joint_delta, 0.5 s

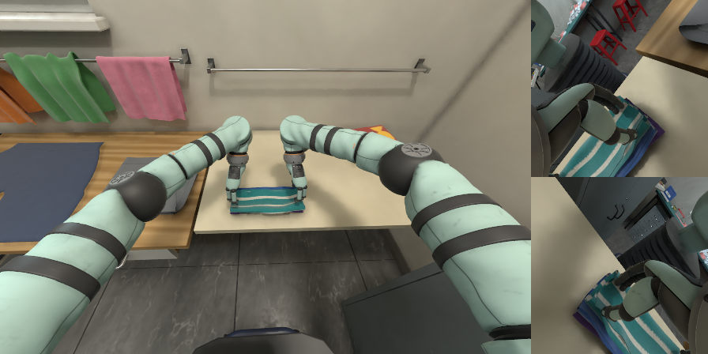R joints 96 31 -88 53 157 -124 -104, 564 -133 791, 12 2 -99, -98 -13 -12, 40, tips 12 13 105, 18 65 105, 4 65 105. L joints 89 18 -62 42 147 -146 -87, 565 73 792, 12 -2 -99, 98 -14 12, 40, tips 13 -13 104, 18 -66 105, 3 -66 105. Torso joints 160. Base. Head -3 34. Camera 206 -5 1270, 66 -4 -75, -5 -100 1

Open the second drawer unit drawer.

R500499503495491505495501t500500500i500499501m500501500 L500499506497481508490501t500501500i500500500m500500499 B500500500 E500499
